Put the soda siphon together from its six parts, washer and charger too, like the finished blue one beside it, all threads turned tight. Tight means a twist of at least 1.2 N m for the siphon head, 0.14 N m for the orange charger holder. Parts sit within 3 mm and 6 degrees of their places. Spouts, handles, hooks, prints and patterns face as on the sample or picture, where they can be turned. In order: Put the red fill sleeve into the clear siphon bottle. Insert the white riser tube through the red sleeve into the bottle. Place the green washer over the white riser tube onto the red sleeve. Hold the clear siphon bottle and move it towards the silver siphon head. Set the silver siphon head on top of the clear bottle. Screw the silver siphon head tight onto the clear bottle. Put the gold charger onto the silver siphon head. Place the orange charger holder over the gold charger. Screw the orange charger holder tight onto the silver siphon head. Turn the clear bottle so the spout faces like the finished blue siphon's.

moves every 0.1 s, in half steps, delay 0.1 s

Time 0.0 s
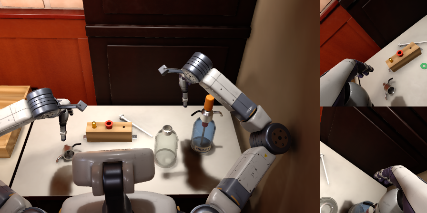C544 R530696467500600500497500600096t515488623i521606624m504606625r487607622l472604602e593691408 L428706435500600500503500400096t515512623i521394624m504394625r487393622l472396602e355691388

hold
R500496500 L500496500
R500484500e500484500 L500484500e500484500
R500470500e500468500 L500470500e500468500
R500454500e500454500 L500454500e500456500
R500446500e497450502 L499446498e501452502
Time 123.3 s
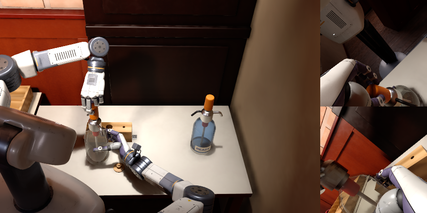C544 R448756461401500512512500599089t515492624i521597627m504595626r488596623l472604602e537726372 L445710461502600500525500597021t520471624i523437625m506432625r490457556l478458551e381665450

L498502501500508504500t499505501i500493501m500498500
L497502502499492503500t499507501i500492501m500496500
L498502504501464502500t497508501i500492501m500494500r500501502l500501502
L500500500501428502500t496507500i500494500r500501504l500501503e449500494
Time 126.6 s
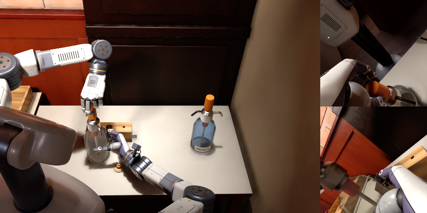C544 R448757461401500512512500599089t515492624i521597627m504595626r487596623l472604602e537726372 L445712462500600500528500596024t520472624i524432626m505433624r490459557l478459552e384663450

hold
Lt494471489m501511496r499499499
Lt496473490i498517495m501510496
Lt496487496i499508498m501505498
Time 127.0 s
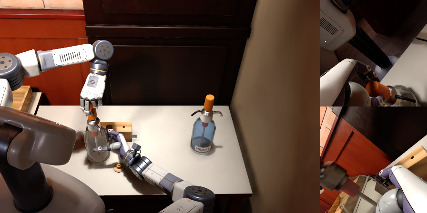C544 R448757462401500512512500599089t515492624i521597627m504595626r487596623l472604602e537726372 L445712462500600500530500595024t520472624i524432626m505433625r490458556l478459551e384663450

Lt501500500i500499500m499500500r500501500
Lt500502500i500497500m499498500
Lt500504500i500496500m500496500
Rt498527503r500495501 Lt498508500i500494500m501492500r500500502l500501501
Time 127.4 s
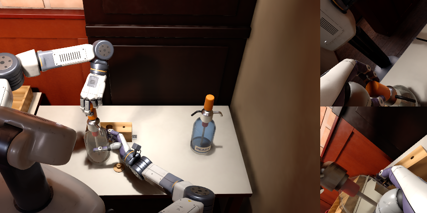C544 R448757461401500512512500599089t515492624i521597627m504595626r487596623l472604602e537726372 L445712462500600500530500595028t521474624i524430626m504431625r490459556l478459551e384663450

Lt496508500m502491500r500501506l500501503
Lt496505500i499498500m501495501l501503504
Lt497501500m501500501r500501503l501501505
L500500500500474500500t498500500r500500502
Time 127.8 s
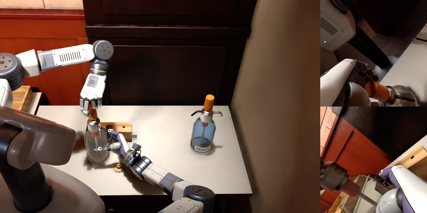C544 R448757461401500511511500599089t515492624i521597627m504595626r487596624l472604602e537726372 L444712462500600500530500595043t517481624i524425626m506423625r490460561l478461555e384663450

L500500500500434500500m500502500r500500502l500499503e454498494
L498500501500430500500l500500502
L498500501500458500500r500500502l500500502
Lr500500502
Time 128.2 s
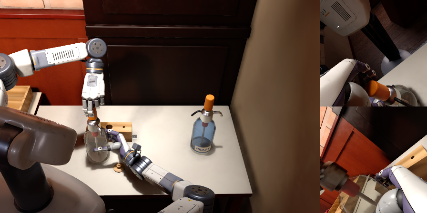C544 R448757461401500511511500599089t515492624i521597627m504595626r487596624l472604602e537726372 L444712462500600500499500600041t516481624i523425626m506425626r490460563l478461558e378663449

Lr500500502
hold
Lt499495500i500507500m500506500
hold
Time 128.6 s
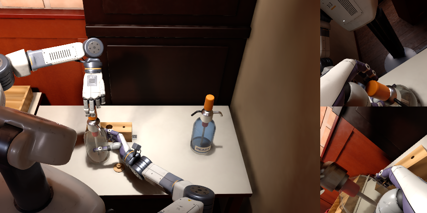C544 R448757461401500511511500599089t515492624i520597627m504595626r487596624l472604602e537726372 L445712462500600500493500600041t515481624i523425626m506425626r490460566l478461559e377663449

Lt500495500i500507500m500506500
Lt500496500i500501499m500506499
Lt500496500m500501499
Lt500500499i500503500m500501500
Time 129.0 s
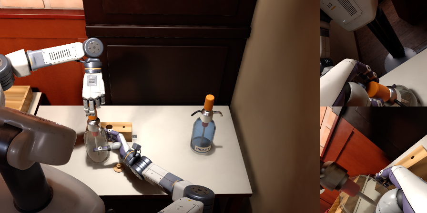C544 R448757461401500511511500599089t515492624i520597627m504595626r487596624l472604602e537726372 L445712462500600500493500600030t515476624i524431626m506432626r490460566l478461559e377663449

Lt501489497i499510498m500506498r500500499l501500499
Lt502478493i498516496m500513495r500500497l501500497
Lt503470490i498518495m500516494
Li498516495r500500497
